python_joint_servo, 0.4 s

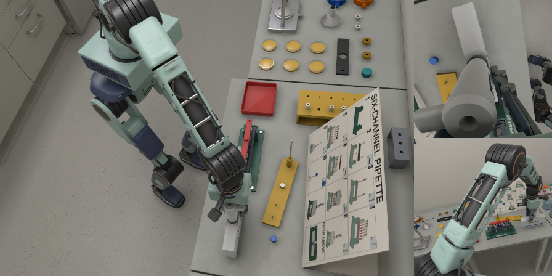R joints 30 52 6 80 -6 48 46, 556 -258 98, 0 1 -100, -93 -38 0, 30. Torso joints 381. Base. Camera 808 -535 1079, -38 37 -85, 83 55 -13
arm.servo_j([0.527, 0.915, 0.110, 1.398, -0.112, 0.841, 0.801])
arm.gripper.move(0.030)
torso.move(0.381)
base.move(0.000, 0.000, 0.000)

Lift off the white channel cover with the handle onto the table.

arm.servo_j([0.520, 0.948, 0.103, 1.400, -0.114, 0.799, 0.804])
arm.gripper.move(0.020)
